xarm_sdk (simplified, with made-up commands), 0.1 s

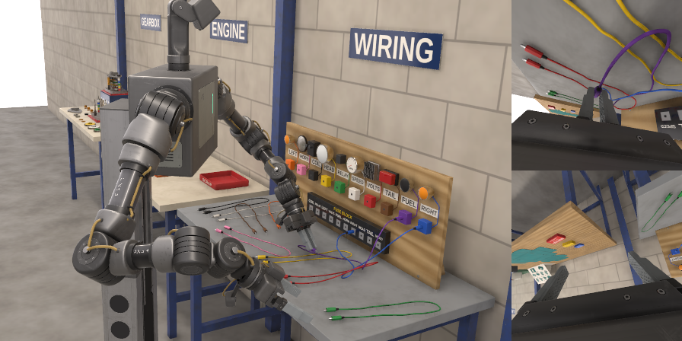R 448 -474 233, 80 22 -57, -27 96 0, 110. L 456 220 78, 46 -44 -77, 69 72 0, 11. Base. Camera 479 -1631 865, -12 96 -27, 99 13 3
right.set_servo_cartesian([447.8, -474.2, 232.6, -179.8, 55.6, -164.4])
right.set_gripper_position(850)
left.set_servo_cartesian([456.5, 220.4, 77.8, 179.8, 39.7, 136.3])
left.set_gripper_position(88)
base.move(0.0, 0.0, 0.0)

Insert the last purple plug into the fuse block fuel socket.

right.set_servo_cartesian([447.7, -474.4, 232.6, -179.8, 55.6, -164.4])
left.set_servo_cartesian([459.7, 251.5, 78.7, 179.8, 39.7, 146.8])
left.set_gripper_position(0)
base.move(0.3, 0.0, 0.0)
